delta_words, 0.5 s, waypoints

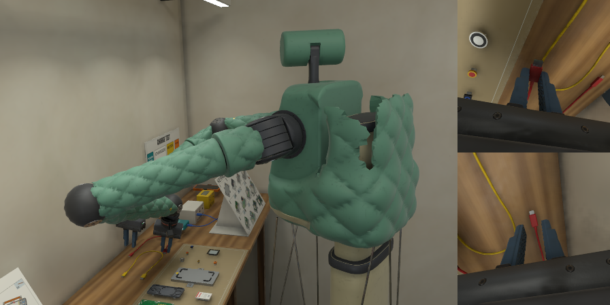R -436 730 1510, -13 99 4, -95 -14 26, 24. L -284 748 1486, -20 97 15, -98 -20 3, 15. Base. Camera 791, -1 23 97, 100 3 0

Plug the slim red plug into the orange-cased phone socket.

R left 2 down 43 away 11 cw 1 close 3 L right 0 close 15 B500500500
